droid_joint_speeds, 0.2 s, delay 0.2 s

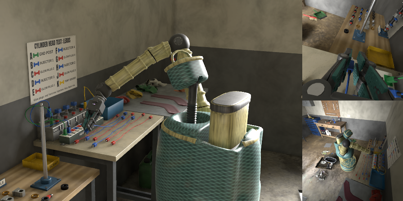R joints 154 15 31 114 37 -46 74, 590 100 909, -16 76 -63, 98 21 0, 15. Torso joints 319. Base. Camera -654 1433 1561, 52 -81 -27, -84 -55 2

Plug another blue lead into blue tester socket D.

[0.18, -0.62, -0.30, -0.40, -0.49, -0.42, 0.34, 1.00, 0.001, 0.000, 0.000, 0.00]
